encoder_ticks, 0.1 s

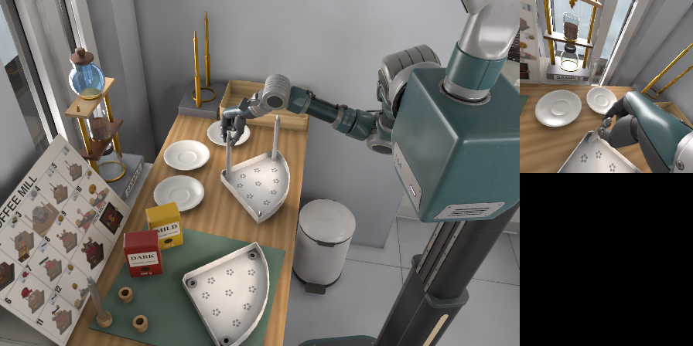R joints -19 28 31 118 24 -72 42, 397 -441 169, 20 18 -96, 67 -74 0, 2, tips 15 36 124, 16 61 125, 7 45 64, -10 42 57, -21 40 52. Torso joints 895. Base. Camera 463 564 993, -12 -72 -69, -99 11 5
1827,2369,2400,3388,2326,1234,2526,2,15,36,124,16,61,125,7,45,64,-10,42,57,-21,40,52,895,0,0,2048

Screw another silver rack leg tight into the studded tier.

1936,2257,2335,3411,2009,1057,2773,0,16,51,119,18,46,120,6,44,62,-11,42,56,-21,41,51,895,0,0,2048
